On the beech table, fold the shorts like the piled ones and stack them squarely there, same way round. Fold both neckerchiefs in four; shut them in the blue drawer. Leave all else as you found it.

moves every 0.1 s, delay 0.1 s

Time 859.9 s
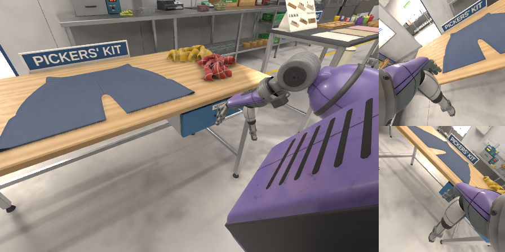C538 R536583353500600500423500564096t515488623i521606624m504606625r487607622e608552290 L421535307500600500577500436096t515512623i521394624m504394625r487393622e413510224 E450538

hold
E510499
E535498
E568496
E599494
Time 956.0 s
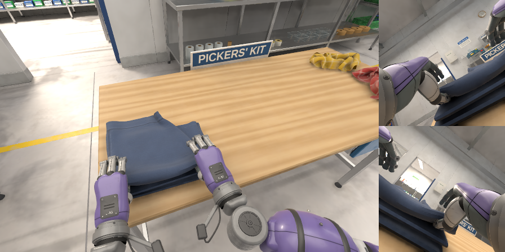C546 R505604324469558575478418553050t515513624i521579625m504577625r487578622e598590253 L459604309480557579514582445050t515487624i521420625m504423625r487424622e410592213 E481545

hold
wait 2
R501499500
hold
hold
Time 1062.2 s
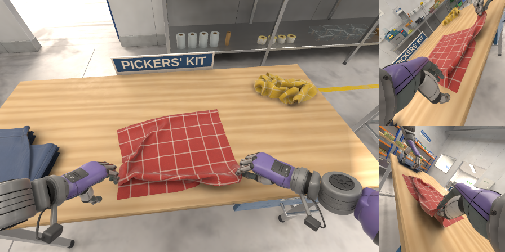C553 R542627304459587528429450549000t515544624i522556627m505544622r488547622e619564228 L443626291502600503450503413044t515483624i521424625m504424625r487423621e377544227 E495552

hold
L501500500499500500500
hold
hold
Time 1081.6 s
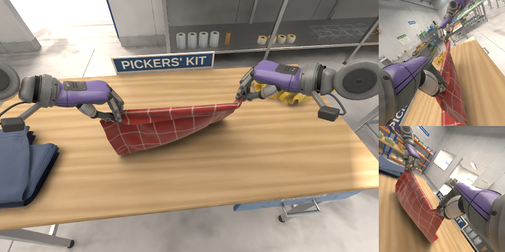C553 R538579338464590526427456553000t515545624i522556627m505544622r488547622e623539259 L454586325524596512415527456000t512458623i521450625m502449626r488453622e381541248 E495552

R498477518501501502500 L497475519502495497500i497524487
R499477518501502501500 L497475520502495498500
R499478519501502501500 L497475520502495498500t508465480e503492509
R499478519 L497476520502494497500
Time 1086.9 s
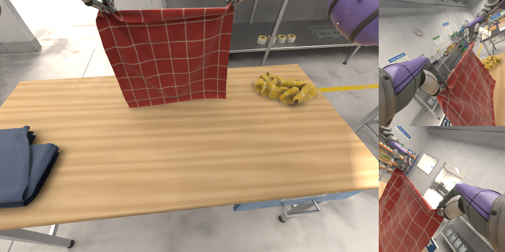C553 R532544393458582539440443555000t515545624i522556627m505544622r488547622e593539296 L448546385535587535438549438000t512458623i522450626m502449627r488453622e405532284 E495552

R501513494 L501512494500501500500
R501513493e508503494 L501514493500502500500
R501515492499500500500e508503493 L501515492
R501515490499500499500 L501515491499501501500
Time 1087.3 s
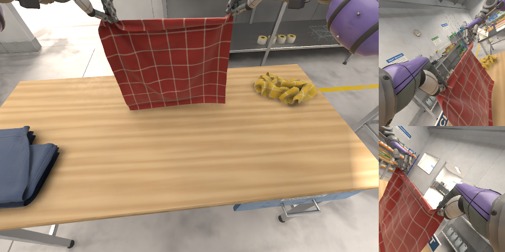C553 R533550390458582539439443556000t515545624i522556627m505544622r488547622e595541294 L448551382535587534437549440000t512458623i522450626m502449627r488453622e403535282 E495552

R501516489 L501516490499501501500
R501517488 L501517488499502501500
R502518486499499500500 L501517486499502501500
R502518484 L502517485498501501500
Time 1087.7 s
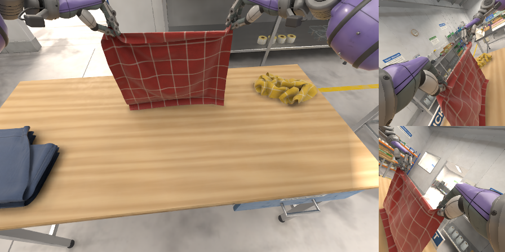C553 R533557385459583538439444556000t515545624i522556627m505544622r488547622e599544290 L448558378535588532435548440000t512458623i522450626m502449627r488453622e400539279 E495552

R502519483499499499500 L502518483498501501500
R501518483 L502517482499502502500e489503487
R502517482499498499500 L501517482499502502500e489502487
R502517481 L502517481498502501500
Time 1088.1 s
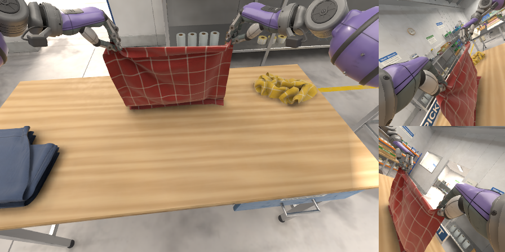C553 R534565378459584537438445556000t515545624i522556627m505544622r488547622e604547285 L449566371533589530433545441000t512458623i522450626m502449627r488453622e396542274 E495552

R502517481 L502517481498502501500
R502517481 L501516481
R502518480499499499500 L501517481499501502500
R501517481 L502516482498502502500
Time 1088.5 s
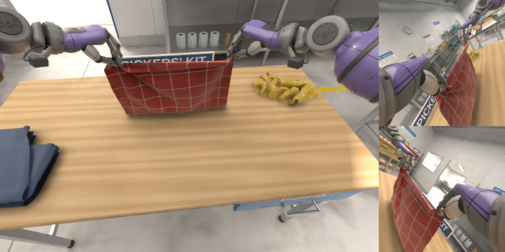C553 R534572370459584536437446555000t515545624i522556627m505544622r488547622e609548279 L450573362532590528431543441000t512458623i522450626m502449627r488453622e392543268 E495552

R502517482499499499500 L502516482498502502500
R502518482 L502517482498502502500
R502516482500499500500 L501517482499502502500
R502517482499499500500e508498488 L502517483499503501500
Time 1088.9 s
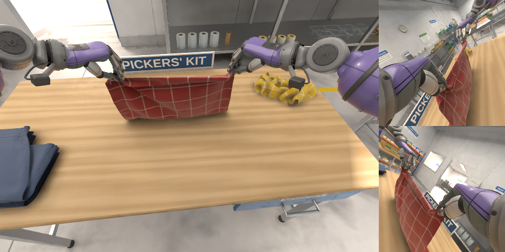C553 R535580362460585534435447555000t515545624i522556627m505544622r488547622e612550274 L451580354530592525428539442000t512458623i522450626m502449627r488453622e389545264 E495552

R502517482499499499500 L502517483498503501500
R502516481 L502516482498502502500
R501517481499499499500 L501516482499502502500
R502517481 L501516481499502502500
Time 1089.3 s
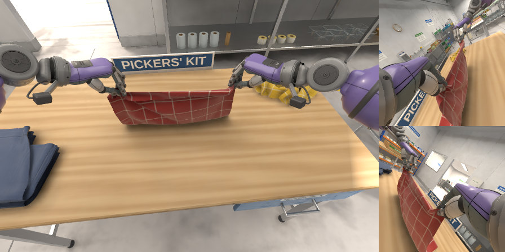C553 R536587354460586533434448555000t515545624i522556627m505544622r488547622e616549268 L452587347529593522425536444000t512458623i522450626m502449627r488453622e387547259 E495552

R502517481500498500500 L502517481498502502500e495499491
R502517481500498500500 L502517482498502502500e495498492
R502517481499499499500 L502516482499503502500
R501516481 L502516481499503502500
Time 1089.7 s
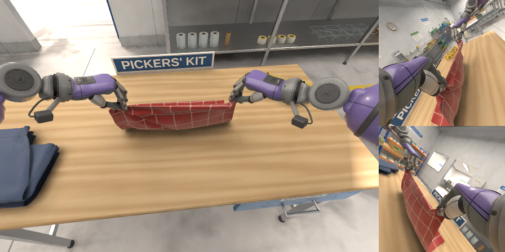C553 R537594346460586532433449554000t515545624i522556627m505544622r488547622e618550263 L452594339527594519423533446000t512458623i522450626m502449627r488453622e385546255 E495552

R501516482 L502516481498502502500
R502518481499499499500 L502517482498502502500
R502517481 L502517482499503502500
R502516481 L502516481499504502500
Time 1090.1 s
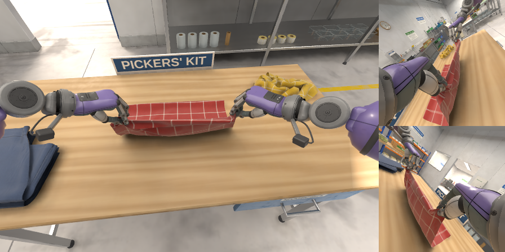C553 R537601338461587531432450554000t515545624i522556627m505544622r488547622e620550259 L453601331525595516420530448000t512458623i522450626m502449627r488453622e383547252 E495552

R502516481500499499500 L501516481499503502500
R502516481 L502516482499503502500
R502517481499499500500 L502517481498503502500
R501517480499499500500 L502516481499503502500
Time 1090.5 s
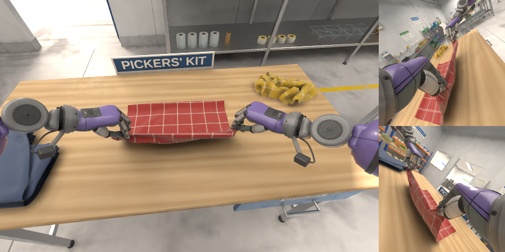C553 R538608330462587530431451553000t515545624i522556627m505544622r488547622e621551254 L454608323523596514416527452000t512458623i522450626m502449627r488453622e383548248 E495552

R501516481499499499500 L502515482499503502500
R502516481499499499500 L502516481499503502500
R502516481 L502516481498503502500
R502517480500499499500 L502516481498503502500
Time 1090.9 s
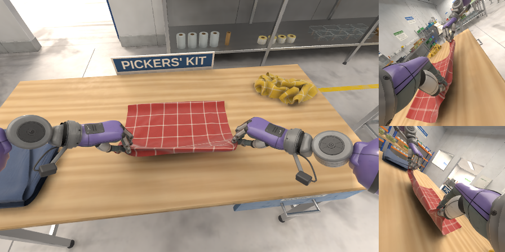C553 R539615322462588529430452553000t515545624i522556627m505544622r488547622e622554249 L455615315521597511414524455000t512458623i522450626m502449627r488453622e382549245 E495552

R502516480500499499500 L502516481499503502500
R502515482499499499500 L502515482499503503500
R501516482499498499500 L502515482499504503500e500499499
R502514483 L502513483499503503500
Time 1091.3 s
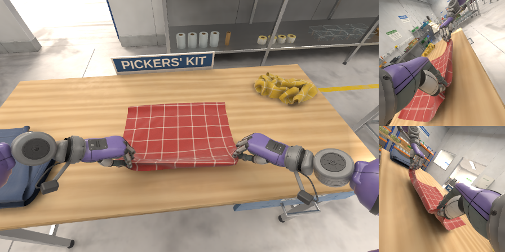C553 R540621314463589528429454553000t515545624i522556627m505544622r488547622e622558242 L456622307518598508411519459000t512457623i522450626m502449627r488453622e382550243 E495552

R502513484499499499500 L501512485499503503500
R501512485 L501512485499503503500
R501510487e499504490 L502511487499503502500m503516491
R501510487499499500500 L502510488498502502500
